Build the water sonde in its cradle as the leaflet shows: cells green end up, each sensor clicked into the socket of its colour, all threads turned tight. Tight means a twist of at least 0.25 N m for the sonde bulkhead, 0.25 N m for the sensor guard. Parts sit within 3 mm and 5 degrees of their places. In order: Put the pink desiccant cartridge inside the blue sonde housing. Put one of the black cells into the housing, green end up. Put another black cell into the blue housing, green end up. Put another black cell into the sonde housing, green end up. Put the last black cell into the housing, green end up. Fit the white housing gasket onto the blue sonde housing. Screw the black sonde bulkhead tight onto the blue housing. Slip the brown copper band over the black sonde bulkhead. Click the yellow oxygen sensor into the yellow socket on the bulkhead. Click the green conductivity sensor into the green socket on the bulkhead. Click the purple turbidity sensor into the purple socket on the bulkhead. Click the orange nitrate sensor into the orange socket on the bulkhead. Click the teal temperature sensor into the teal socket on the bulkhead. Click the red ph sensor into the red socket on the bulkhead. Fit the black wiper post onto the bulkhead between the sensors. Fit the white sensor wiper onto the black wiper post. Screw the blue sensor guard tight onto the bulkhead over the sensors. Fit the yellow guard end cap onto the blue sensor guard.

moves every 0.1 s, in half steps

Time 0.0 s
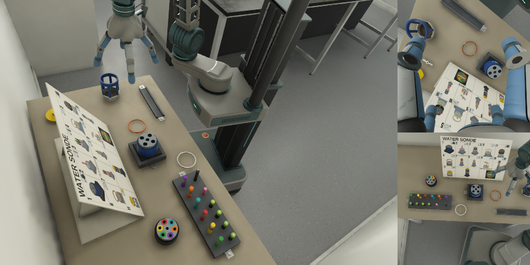C549 R462626428500600500531500405161t500407658i593500658m500593658r407500658e502569486

hold
Ri503500499r497500499
Ri511500495r489500495
Ri518500490r482500490
Ri521500487r479500487
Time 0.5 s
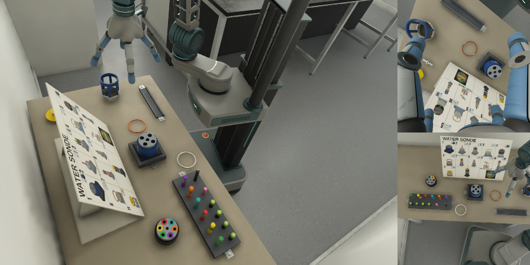C549 R462626428500600500531500405161t500407658i605500652m500593658r395500652e502569486

hold
Ri513500491r487500491
Ri508500494r492500494
Ri507500494r493500494
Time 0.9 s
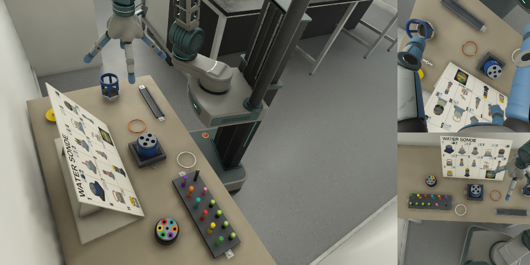C549 R462626428500600500531500405161t500407658i621500641m500593658r379500641e502569486

hold
R500494500i503500497r497500497
R500480500e500482500
R500464500i501500499e500464500
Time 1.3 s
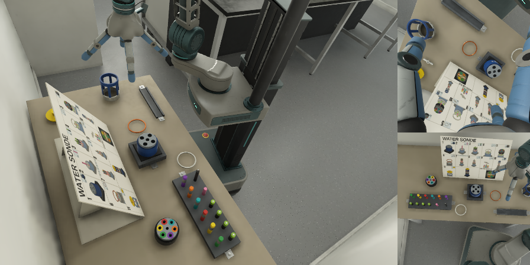C549 R462623428500600500531500405161t500407658i624500638m500593658r376500638e502568486

R499450502e501454498
R500448500e504454498
R501448498e503454499
R500456500e497458501
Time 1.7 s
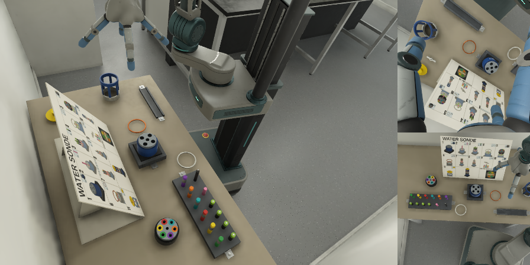C549 R462612428500600500532500405161t500407658i624500638m500593658r376500638e503557486

R500470500e493464503
hold
hold
hold
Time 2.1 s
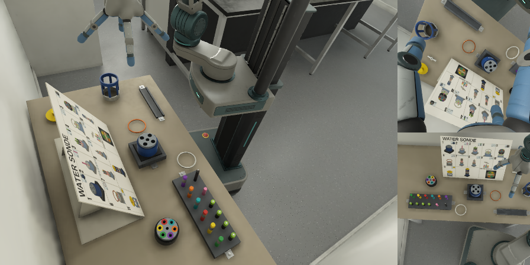C549 R462609428500600500531500405161t500407658i624500638m500593658r376500638e502553486

hold
hold
R511510486500498500500t500508500m500492500
R526520471500494500500t500512500m500488500e501518496
R542530458500490500500t500511500
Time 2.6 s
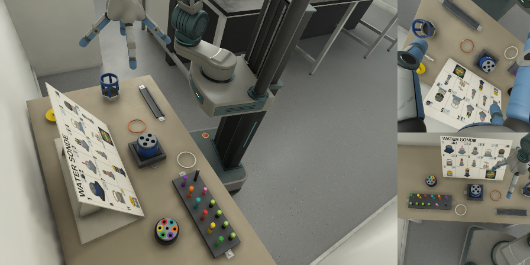C549 R464612425500600500533500406155t500414658i624500638m500587658r376500638e502554485

R556540446500486500500t500511499m500490499e525528473
R562548433499482502500t500511500m500489500
R573552428499480502500t500511500m500489500e524526456
R572552425500478500500t500512500m500488500e514516457
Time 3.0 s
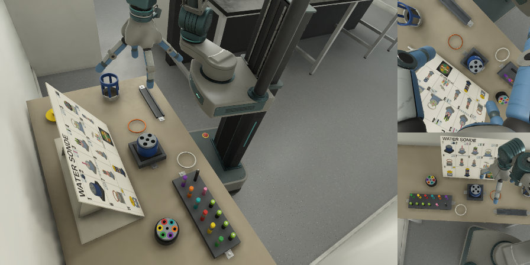C549 R478621412500600500545500411128t500427658i624500638m500574658r376500638e506560478

R574554426498476499500t500512500m500489500
R571554424498476499500t500511500m500489500
R571552427498476499500t500512500m500489500
R574552426500476500500t500512500m500489500
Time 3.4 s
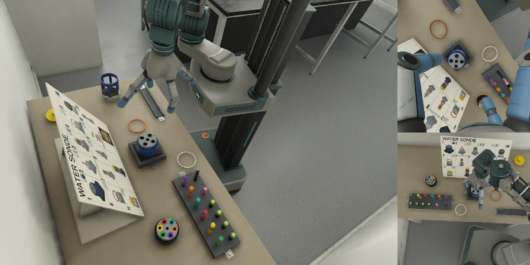C549 R494633396500600500560500420102t500441658i624500638m500562658r376500638e507563466

R572552425500476500500t500512500m500489500
R570552426498476499500t500512500m500488500
R571552427498474499500t500512500m500488500
R571552427497476501500t500513500m500488500e520538429
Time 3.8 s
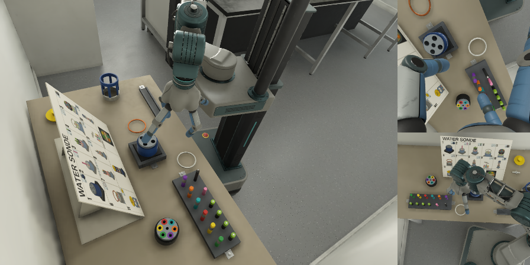C549 R509644380500600501574500432074t500456658i624500638m500549658r376500638e510569451

R571554427497476501500t500513500m500487500e522542429
R571554427498478499500t500513500m500487500e521546428
R570552426498480499500t500513500m500487500
R567550429498482499500t500506500m500487500
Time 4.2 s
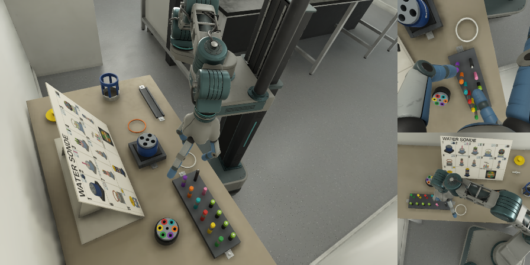C549 R523655366500600501583500444047t500470658i624500638m500536658r376500638e515579434

R560544437498484499500t500505500m500488500
R547536450497486501500t500510496i498500502m500485494r502500502
R536526464497490501500t500502500i500500499m500496500r500500501
R523516479i500500499m500499500
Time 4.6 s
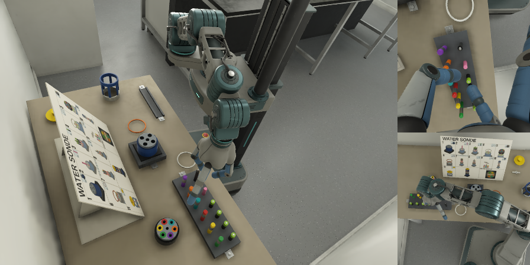C549 R536664353500600500589500455020t500481656i623500639m500520655r377500639e520586422

R508506491i501500499
R499500497500500500500
R499498502i500500501
hold
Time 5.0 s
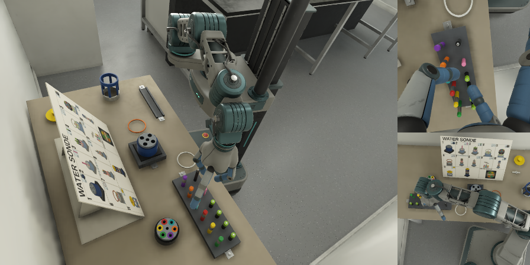C549 R537665352500600500589500455026t500477658i624500638m500522657r376500638e520586421

hold
R498526499
R499558497e503532492
R499582497
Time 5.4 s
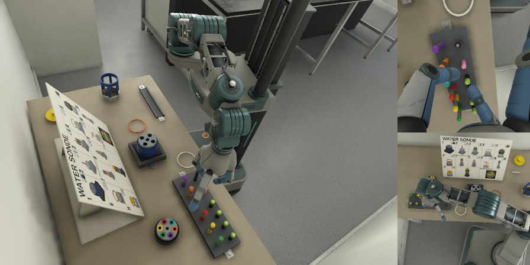C549 R537671352500600500589500455026t500477658i624500639m500522657r376500638e520589420

R500590500i500500499
R500578500
R500556500
R500528500
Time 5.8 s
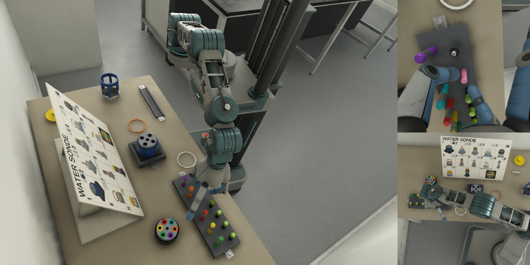C549 R537687351500600500589500455026t500477658i624500638m500522657r376500638e521597417

hold
hold
hold
R499500502t500506500m500496500
hold
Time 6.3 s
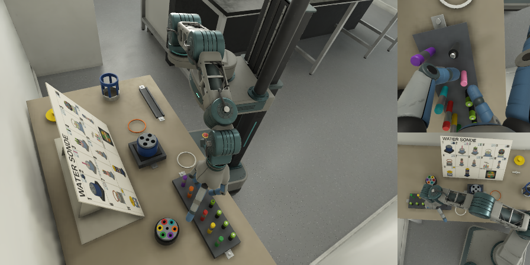C549 R537688351500600500589500455026t500477658i624500638m500522657r376500638e521597417

Rm500495500
Rt500506499m500495500
Rt500506500m500495500
Rm500495500
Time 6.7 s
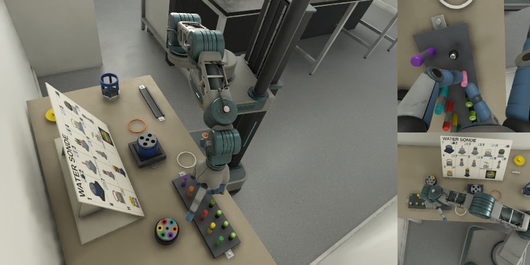C549 R537688352500600500589500455011t500486657i624500638m500516657r376500638e521597417

Rt500505500m500495500
Rt500506496i499500501m500490494r501500501
Rt500513491i496500504m500479487r504500504
Rt500518487i493500506m500471479r507500506
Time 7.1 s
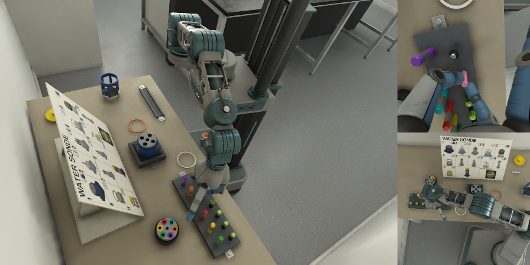C549 R537688352500600500589500455007t500488657i623500639m500514657r377500639e521597417

R500484500i493500506m500472481r507500506
R500456500i493500506r507500506
R489430510500498500500t500517490i493500505m500473482r507500505
R469410525500494500500i493500505r507500505e483454541
